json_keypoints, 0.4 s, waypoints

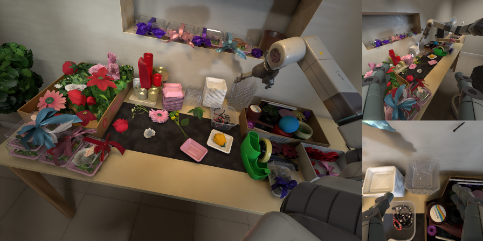R 480 -750 208, 39 -42 -82, -68 -74 5, 119, tips 0 -69 146, 12 67 147, -12 67 147. L 578 89 353, -9 -95 -30, -98 14 -14, 126, tips 0 75 145, 12 -74 147, -12 -74 147. Camera 190 -56 582, 49 -50 -71, -60 -79 14
{"right": {"points": [433.5, -700.1, 307.1, 526.7, -698.9, 204.4, 432.8, -801.1, 212.1], "thumb": [0.0, -68.9, 145.6], "index": [11.5, 66.9, 146.8], "middle": [-11.5, 67.4, 146.8]}, "left": {"points": [589.5, 202.9, 388.6, 506.5, 99.2, 342.6, 649.6, 78.5, 363.4], "thumb": [0.0, 75.2, 145.4], "index": [11.5, -74.1, 146.5], "middle": [-11.5, -74.1, 146.5]}}

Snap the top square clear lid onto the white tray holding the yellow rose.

{"right": {"points": [456.4, -725.8, 309.0, 550.0, -725.2, 206.8, 456.3, -827.3, 214.6], "thumb": [0.0, -68.5, 145.6], "index": [11.5, 66.8, 146.9], "middle": [-11.5, 67.5, 146.8]}, "left": {"points": [589.4, 203.1, 388.4, 506.5, 99.4, 342.5, 649.6, 78.7, 363.4]}}
